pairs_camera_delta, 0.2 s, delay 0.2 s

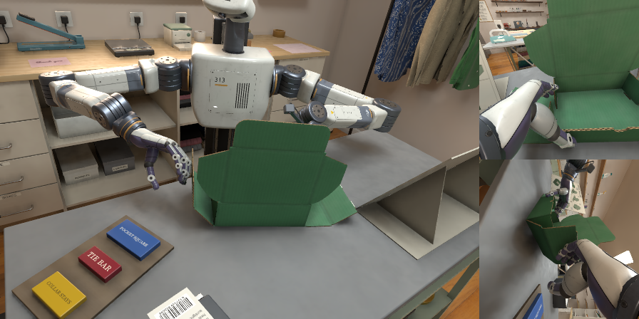R -169 53 749, 20 97 -16, 98 -20 3, 50, tips 15 14 124, 21 79 126, 4 80 125, -12 80 121, -27 82 109. L 140 69 856, -55 83 12, -44 -41 80, 96, tips 15 12 122, 24 -112 122, 4 -108 125, -12 -108 121, -28 -105 101. Base. Camera 562, 10 -84 -54

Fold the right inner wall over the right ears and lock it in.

R: position x=+44 y=-5 z=-2 rotation rx=+0.1 ry=-0.4 rz=-0.3 grip=-1 thumb thumb_x=+0 thumb_y=+1 thumb_z=+0 index index_x=+0 index_y=-1 index_z=+0 middle middle_x=+0 middle_y=+0 middle_z=+1 ring ring_x=+0 ring_y=+0 ring_z=+0 little little_x=+0 little_y=+0 little_z=+0 | L: position x=-1 y=+7 z=+3 rotation rx=+1.7 ry=-0.4 rz=+0.9 grip=-4 thumb thumb_x=+0 thumb_y=-3 thumb_z=+0 index index_x=-21 index_y=+5 index_z=-2 middle middle_x=+9 middle_y=+6 middle_z=+1 ring ring_x=+0 ring_y=+0 ring_z=+0 | base forward=+0 left=+0 turn_left=+0.0
